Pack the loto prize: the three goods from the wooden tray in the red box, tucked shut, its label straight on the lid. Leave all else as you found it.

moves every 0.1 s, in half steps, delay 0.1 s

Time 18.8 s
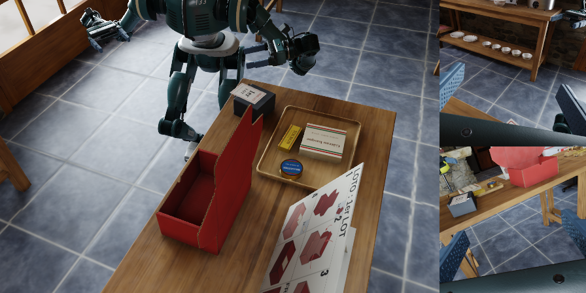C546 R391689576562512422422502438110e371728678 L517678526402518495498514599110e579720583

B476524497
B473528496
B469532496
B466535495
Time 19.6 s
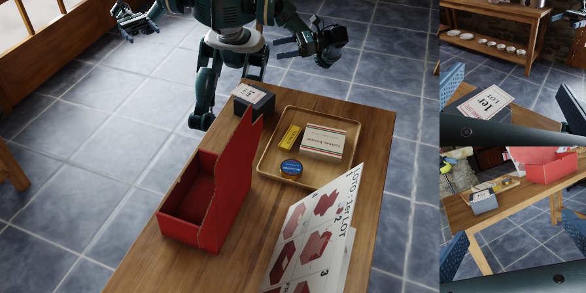C546 R422689594560512421420501440110e406728696 L547678541402518497500514599110e612720597

B467534496
B469532496
B473528496
B477523497
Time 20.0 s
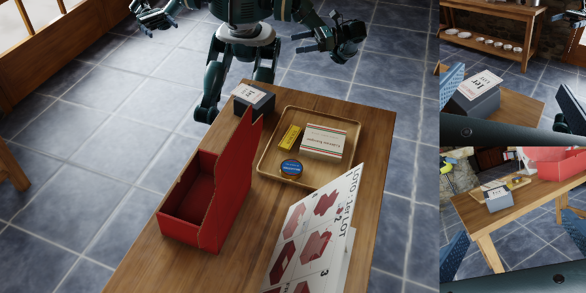C546 R439689603559512420420501441110e424728705 L563678549402518498501515599110e628720603

B482518497
B488512498
B494506499
hold
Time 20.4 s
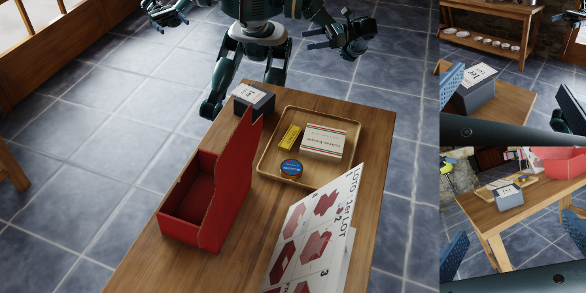C546 R448689608559512420419501441110e431728709 L571678553402518499502515599110e635720606

hold
hold
hold
hold
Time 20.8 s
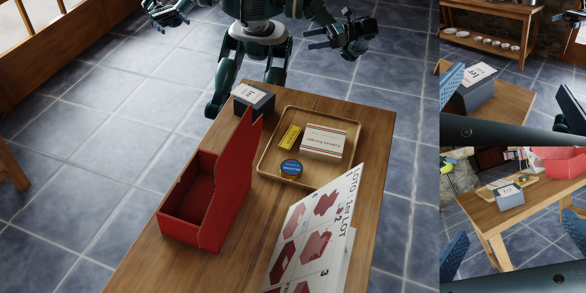C546 R448689608559512420419502441110e431728709 L571678553402518499502514599110e635720606

B500501500
B501504500
B502508500
B503512500
B504516501
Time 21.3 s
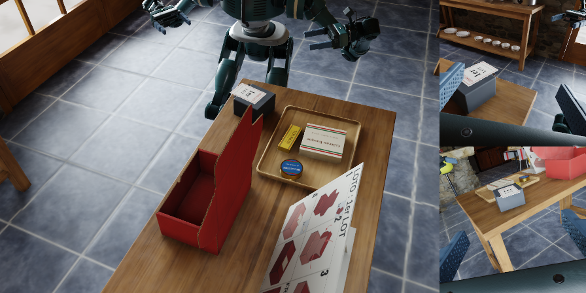C546 R450689606559512420419501441110e433728707 L573678551402518499502515599110e637720604

B505520501
B505523501
B506526500
B507529500
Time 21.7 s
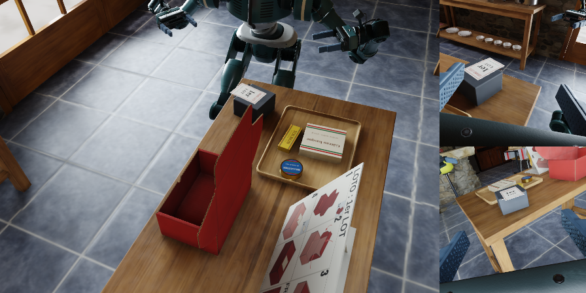C546 R458689600559512420419501441110e441728702 L581678546402518499501515599110e645720599

B508532501
B508534501
B508536501
B509538501
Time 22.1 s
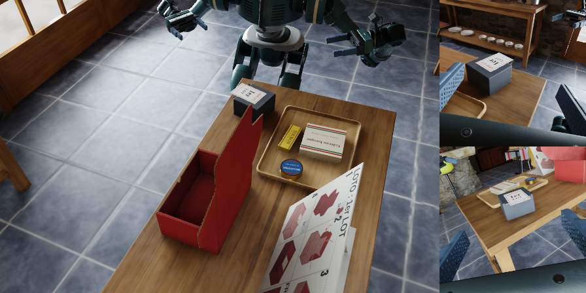C546 R470689592559512420419502441110e453728694 L594678538402518499501515599110e657720592

B509539501
B510540501
B510540501
B510540501
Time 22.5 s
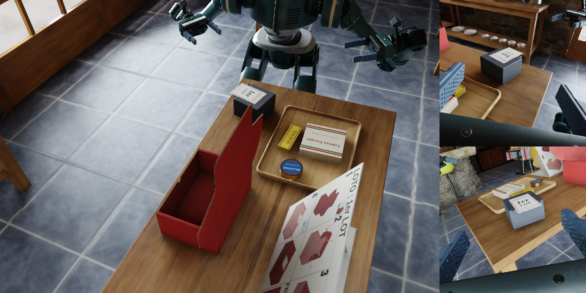C546 R484689582559512420420501441110e467728684 L608678529402518498501515599110e672720582

B509540501
B509539501
B509538501
B509536501
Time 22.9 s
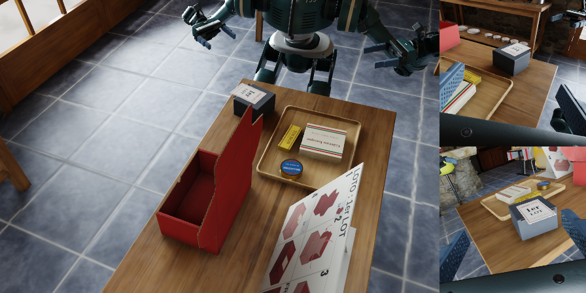C546 R499689573559512420420501440110e481728674 L623678519402518498501514599110e686720573

B508533501
B507531500
B507529500
B506526501
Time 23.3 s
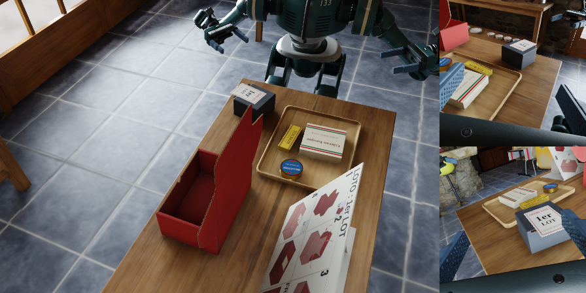C546 R510689565560512421420501440110e492728667 L634678512402518498501515599110e697720566

B505522501
B504519501
B504516500
B503512500
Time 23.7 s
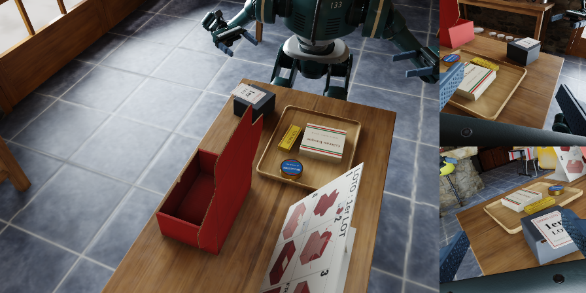C546 R518689560560512421420501440110e499728662 L642678507402518498500514599110e705720562

B502508500
hold
hold
hold
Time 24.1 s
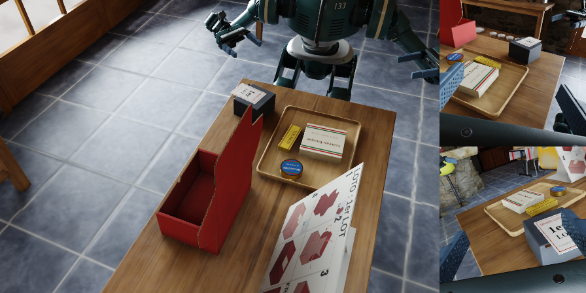C546 R519689559560512421420501440110e501728660 L643678506402518498500514599110e706720561

R504504490503500500460 L490508487506492497500
R508506480506502497460 L479518470514482494500
R512510467510504496460 L466528455525472491500
R517514457513504496465 L459534445535464490460
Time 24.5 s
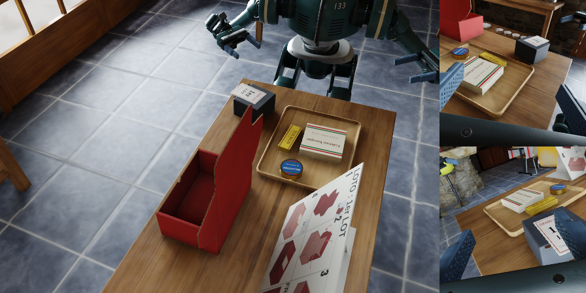C546 R521690556559514420419505441086e498726659 L639681501403522489489505599110e708719561

R521518445516504496500 L457538441541458493460
R524520436517506494500 L457536441542456494460
R526520433520508494500 L460534444545454497460
R528520435521510496500 L464532448545454500460
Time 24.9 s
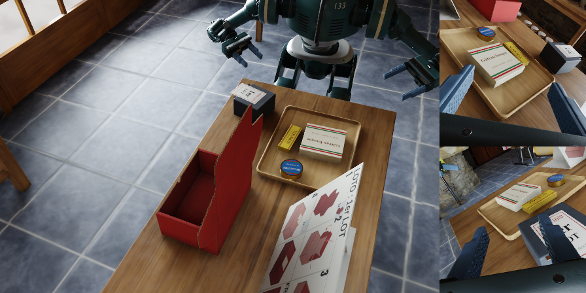C546 R526694543557521421418515445060e486718652 L630689489411534469460477589079e713711559

R526518439521512496500 L467530454545456502460
R524516442520512497500 L470528456545456505467e512446470
R525514443521512498500 L473526459547456507500e503454463
R526514442523514500500 L473524462547456507500e488472455
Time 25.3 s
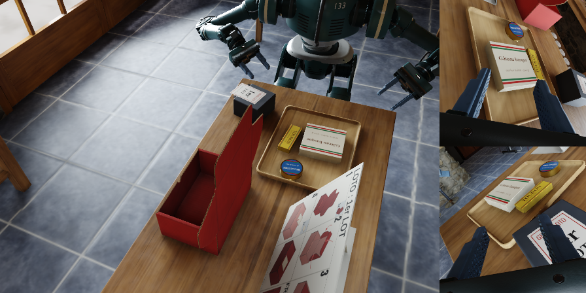C546 R531698530551532420414525455060e476710637 L624695480422544456438451561043e715700553

R528516440525518503500 L476524465547456507500e474494449
R531516438527520504500 L477522466547456507500e460514447
R535514436528524505500 L480522469545456505500
R536516437528528508500 L479522470545456505500
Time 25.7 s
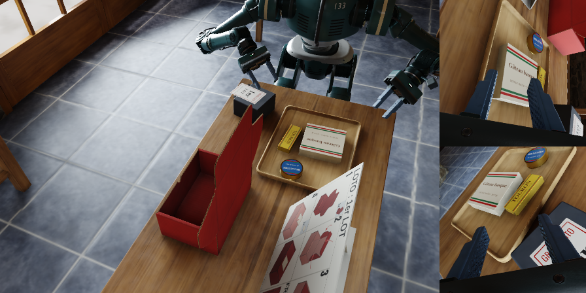C546 R538701517540548422409530472060e480715612 L619700473435557450427434520037e707701542

R535518442526530511500 L481522473545456505500
R533518443523532514500 L481520476545456505500
R532520445520534514500 L483518478544454504500
R532522447519536515500 L483518478542454502500
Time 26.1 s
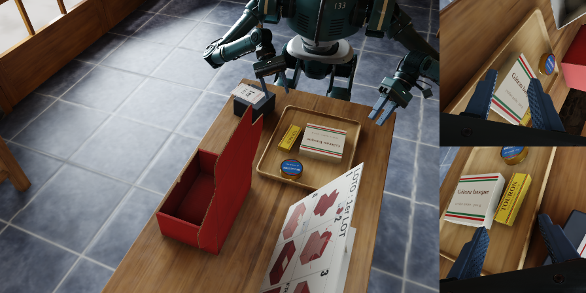C546 R545705505517564425403524499060e490714587 L615704468449571452430433475037e695703531

R531526449514536517500e561476412 L484518479542454500500
R532526450511536517500e552458419 L486518483542456497500
R531528449509536517500e547446426 L487518485542454494500
R529528450506536517500e550442432 L487516485541454493500
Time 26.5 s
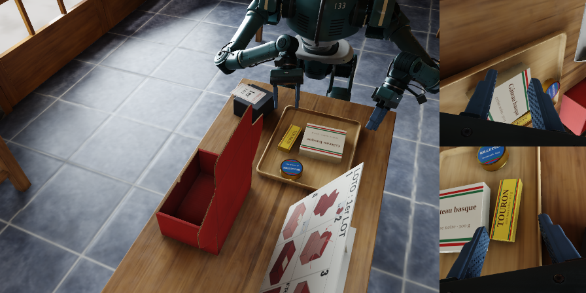C546 R551711494490572431404511526060e502706569 L611708464465586463444449435037e681702522

R525526457504532516500e549450444 L489514486538456490500
R521524464502528513500e548458454 L489514489535460487500e449462466
R515516473500520508500e537470469 L491510492527468490500e470456476
R510512482500514506500e525480480 L497504494518478493500e484462485
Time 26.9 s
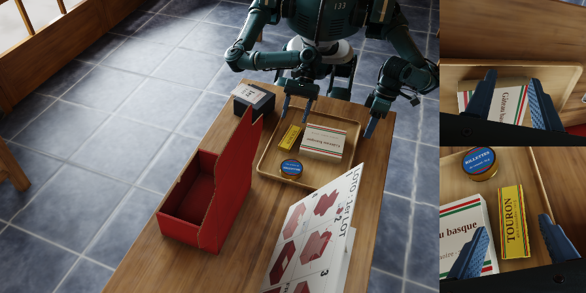C546 R556716486469571437411502545060e512697559 L609711462481595477463472411037e671695515

R506506491 L499502499510488496500
hold
hold
hold
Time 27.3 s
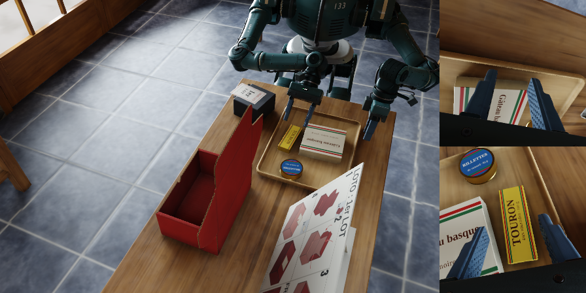C546 R557717485467571438412501548060e513696558 L609711462484597481468476408037e669692514

hold
R493516496500502500500e494494500
R484530490e487488502
R480538483499504501500e484482502
R480538480e489482500
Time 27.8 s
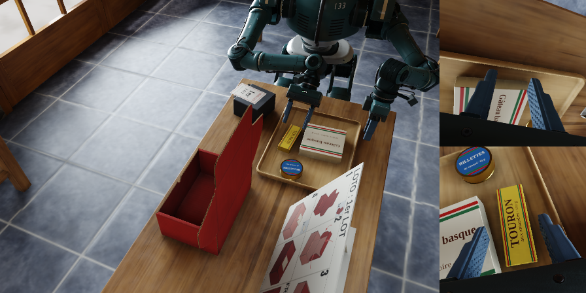C546 R555721484466571438413500549060e511694559 L609711462484597481467476408037e669692514

R484532479e493484499
R484526482501500499500e494482497
R484514493e487484502
R482506504
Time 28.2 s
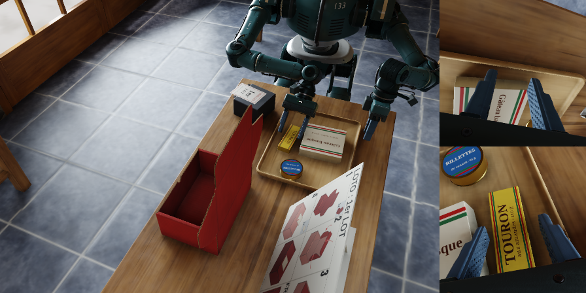C546 R551727480465571439413500550060e509690558 L609711462484597481467476409037e669692515

R487510507
R494518503
R500516500
hold
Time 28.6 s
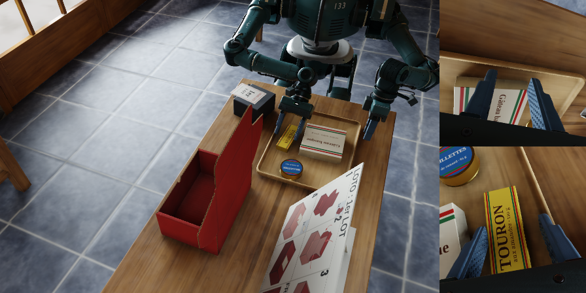C546 R549730481465571439413500550060e508692559 L609711462484597481467476409037e669692514

hold
R500500500500500500460
R500500500500500500460
R500500500500500500460
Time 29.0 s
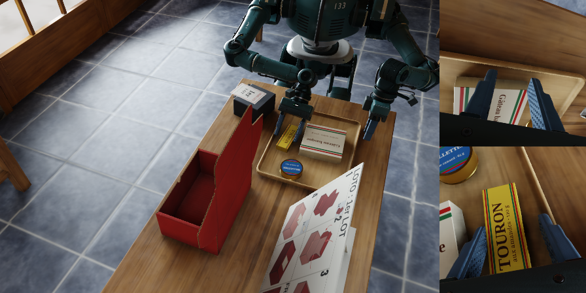C546 R550730481465571439413500550053e508692559 L609711462484597481467476409037e669692514

R500500500500500500460
R500500500500500500490
R500500500500500500490
R500496500500500500490
R500480500
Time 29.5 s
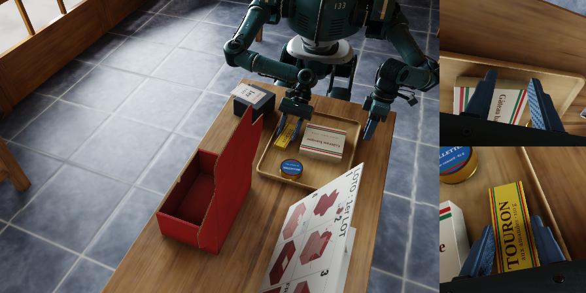C546 R550730481465571439413500550041e508692559 L609711462484597481467476409037e669692514

R504458499
R523436497500494500500
R549428495500488500500
R575438492499482501500
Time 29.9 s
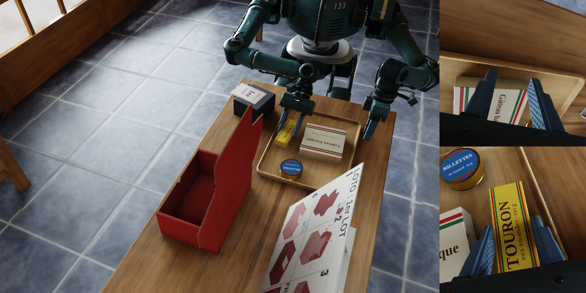C546 R552721481467571438412501547041e510686557 L609711462484597481467476409037e669692514

R588458491499480501500
R579478491500482500500
R557490494500486500500
R528498497
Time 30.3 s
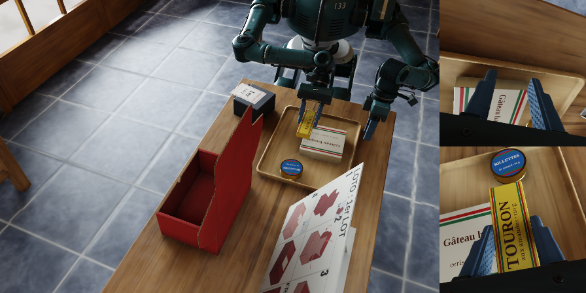C546 R569713479475571434407500536041e519683553 L609711461484597481467476409037e669692514

R510500499
hold
hold
R497514494
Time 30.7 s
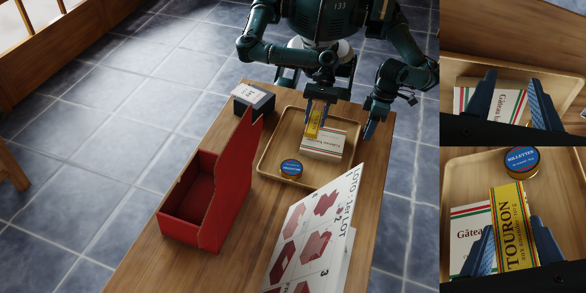C546 R571713478476571433406500534041e519683553 L609711462484597481467476409037e669692514

R494528489
R494536486
R497534489
R499528493
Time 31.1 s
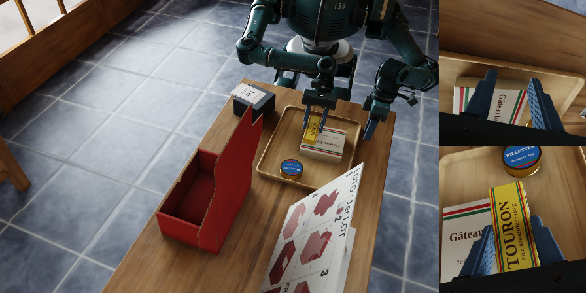C546 R570719476476571433406500534041e520686553 L609711461484597481467476409037e669692514

R497524494500500500513
R499514496
hold
hold
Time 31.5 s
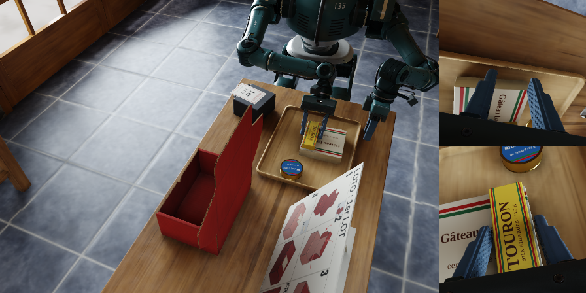C546 R570723475476571433406500534054e520688553 L609711462484597481467476409037e669692514

hold
R501490504
R501478507
R502462513
R500454514500504494500
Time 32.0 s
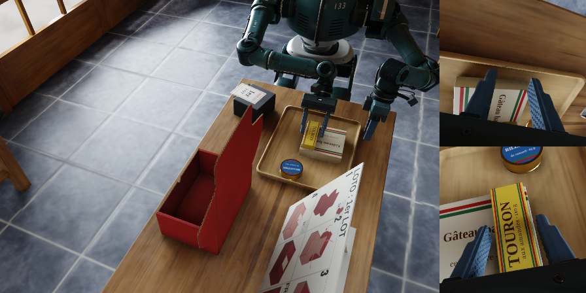C546 R570720476476571433406500534054e520686553 L609711462484597481467476409037e669692514

R490462513501514484500
R479476510503522475500
R470488507503528469500
R469492506504530467460 L499500499499502499540
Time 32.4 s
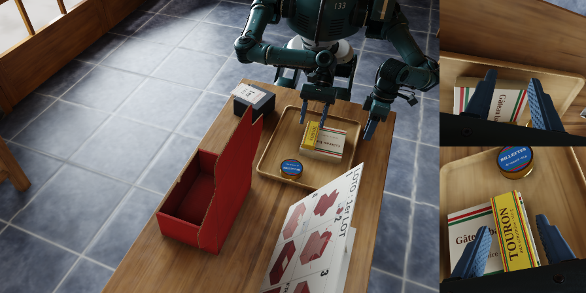C546 R567713479478574437411512544054e516685554 L609711462484597481467476409037e669692514

R469492506505530469460 L487500496494510497540
R470492504505530469460 L473502493490518496540
R470492504504532470467 L455504489483530492540
R469492506504532470500 L442504485479542487539
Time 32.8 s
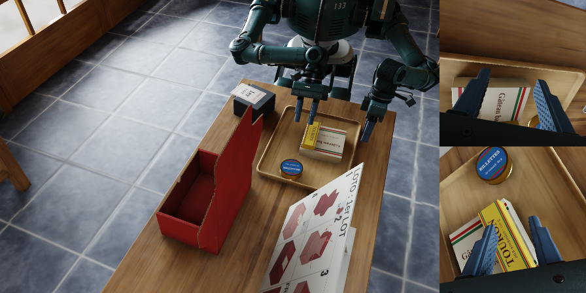C546 R561711480483581444428529563029e513687556 L605712460484596477459473413062e666692514

R470492507505532472500 L435504484473548485500
R470492507507534473500 L433506482472550483500
R472492506505534474500 L435506484473552482500
R469492506505534474500 L438506484474552480500
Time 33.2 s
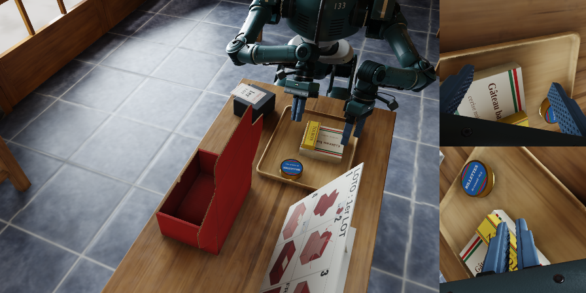C546 R555709481487586451452538579009e511689557 L592713457485592465429465439096e659690512

R469492506508534474500 L439506485474552480500
R470492504508536474500 L440506486474550480500
R472490506508536477500e484484504 L442506488473550482500
R470490507508536477500e482480504 L443506486473550482500
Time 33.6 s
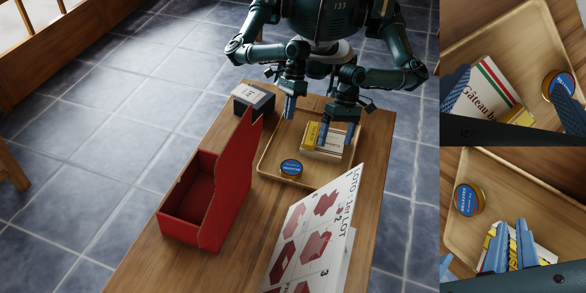C546 R548708482491590458481540590009e509689558 L579714454483587455408469476096e652688511

R469488506508536477500 L443506486473552482500
R470492504510536479500 L443506486474552483500
R472492506510536482500 L443508489473550485500
R472490506510536482500e486478503 L443506489473550485500
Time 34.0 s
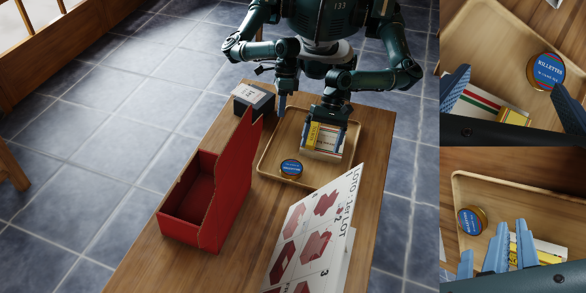C546 R542706484496594466511534593009e508687558 L567715451474581447403481517096e647688511

R475492506508532483500 L446506489472548486500
R476492504507528487500 L450504491473544487500
R484496504507520490500 L463506495480534492500
R489496503506514494500 L473502496486524494500
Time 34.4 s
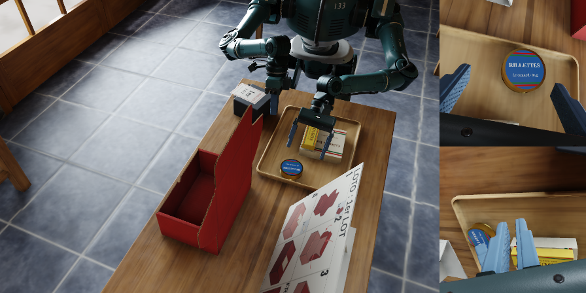C546 R537704485499596473535526590009e505684559 L556717449464573442414496550096e644688511

R494498500503508497500 L486502497493512499500
L496500499497504500500
hold
hold
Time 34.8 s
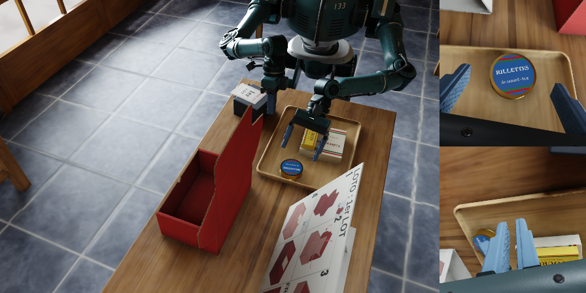C546 R536704485500597475540523589009e506684559 L554717449460571442418500557096e644688512

hold
hold
L496510496506500497500
L491522492511500491500
L484532487518500487500
